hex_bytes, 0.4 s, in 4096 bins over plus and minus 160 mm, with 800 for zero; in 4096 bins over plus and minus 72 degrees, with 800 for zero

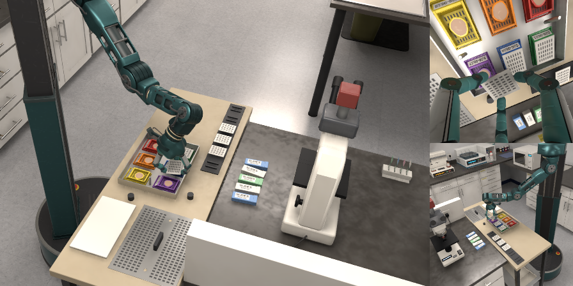R -44 1166 1181, 10 98 15, 91 -15 39, 56, tips 0 -36 152, 31 18 152, -32 19 152. Base. Camera 2136, 5 66 75, 100 -8 0

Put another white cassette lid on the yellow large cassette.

95C5EF7BC83088249EB92800800800800800800800800800800800800
